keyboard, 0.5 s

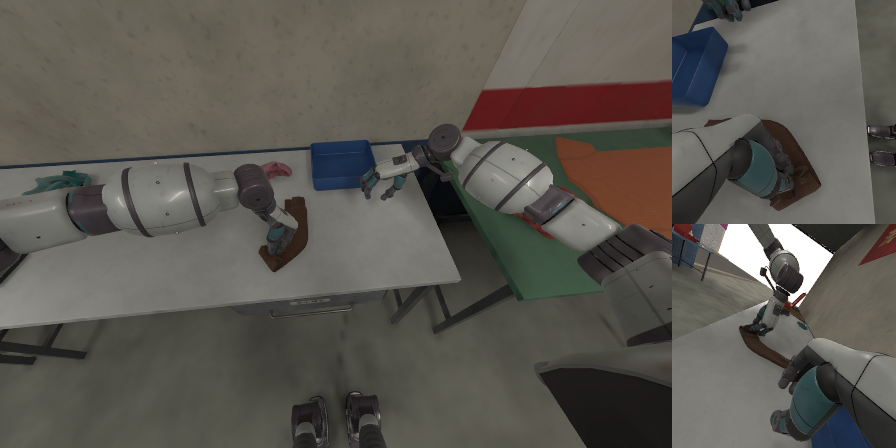R 139 564 526, -25 97 -1, -97 -25 1, 37, tips 22 29 153, 30 86 155, 6 87 154. L -194 633 356, -38 85 -36, -62 -52 -58, 0, tips 21 -47 155, 31 -65 156, 6 -64 155. Base. Head -6 54. Camera 1485, 0 81 58, 100 0 0

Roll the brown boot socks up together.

L> d6 f5 w6 k9 j9
